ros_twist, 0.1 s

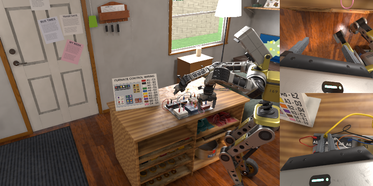R 648 -8 139, 54 -22 -81, -38 -92 0, 11. L 331 190 169, 0 0 -100, -72 -70 0, 110. Base. Camera 78 1572 990, 46 -77 -45, -87 -49 -5

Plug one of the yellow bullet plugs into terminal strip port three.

right_twist: {linear: {x: 0.002, y: 0.004, z: -0.148}, angular: {x: 0.00, y: 0.03, z: 0.01}}
right_gripper: {position: 0.000}
left_twist: {linear: {x: 0.000, y: 0.000, z: 0.000}, angular: {x: 0.00, y: 0.00, z: 0.00}}
left_gripper: {position: 0.110}
cmd_vel: {linear: {x: 0.000, y: 0.000}, angular: {z: 0.00}}
